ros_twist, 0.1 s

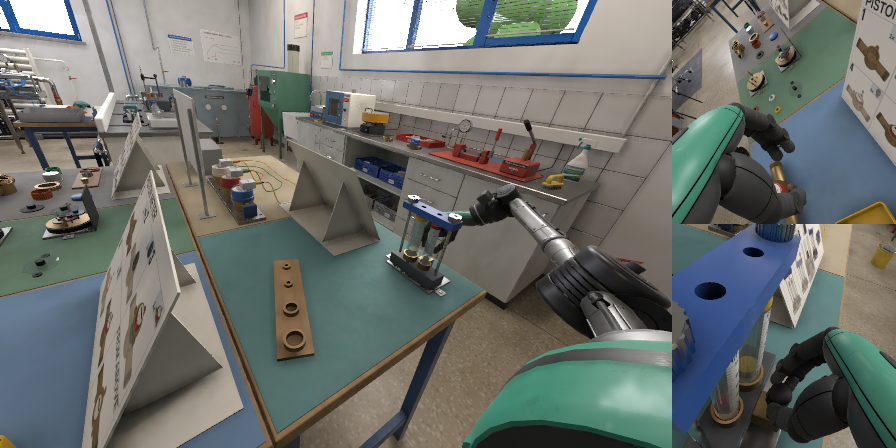R 464 -654 82, 3 42 -91, 100 -1 3, 17, tips 14 31 124, 24 62 125, 6 63 126, -10 43 56, -22 42 51. L 517 204 346, 0 -1 -100, -100 0 0, 37, tips 15 -21 124, 24 -73 126, 6 -73 125, -10 -40 66, -21 -39 59. Base. Head -36 21. Camera 145 -54 458, 69 -54 -48, -58 -81 9

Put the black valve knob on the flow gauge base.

right_twist: {linear: {x: 0.002, y: 0.004, z: -0.021}, angular: {x: 0.00, y: 0.00, z: 0.00}}
right_gripper: {position: 0.002}
right_thumb: {thumb_x: 0.000, thumb_y: 0.000, thumb_z: 0.000}
right_index: {index_x: 0.000, index_y: 0.000, index_z: 0.000}
right_middle: {middle_x: 0.000, middle_y: 0.000, middle_z: 0.000}
right_ring: {ring_x: 0.000, ring_y: 0.000, ring_z: 0.000}
right_little: {little_x: 0.000, little_y: 0.000, little_z: 0.000}
left_twist: {linear: {x: 0.000, y: 0.000, z: 0.000}, angular: {x: 0.00, y: 0.00, z: 0.00}}
left_gripper: {position: 0.037}
left_thumb: {thumb_x: 0.000, thumb_y: 0.000, thumb_z: 0.000}
left_index: {index_x: 0.000, index_y: 0.000, index_z: 0.000}
left_middle: {middle_x: 0.000, middle_y: 0.000, middle_z: 0.000}
left_ring: {ring_x: 0.000, ring_y: 0.000, ring_z: 0.000}
left_little: {little_x: 0.000, little_y: 0.000, little_z: 0.000}
cmd_vel: {linear: {x: 0.000, y: 0.000}, angular: {z: 0.00}}
head: {pan: 0.00, tilt: 0.00}
